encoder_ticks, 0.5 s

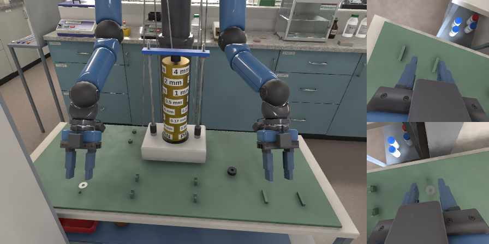R joints -6 14 66 -2 -44 4, 635 -164 57, 58 3 -82, 6 -100 0, 42. L joints 20 9 77 5 -52 -10, 589 380 83, 56 12 -82, 21 -98 0, 44. Torso joints 832. Base. Camera 1061 165 547, -83 -8 -56, -11 99 2
1980,2205,2798,2021,1543,2091,42,2272,2150,2929,2110,1459,1940,44,832,0,0,2048

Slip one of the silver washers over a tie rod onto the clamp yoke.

1979,2236,2690,2012,1612,2106,42,2272,2150,2929,2110,1459,1940,44,832,0,0,2048
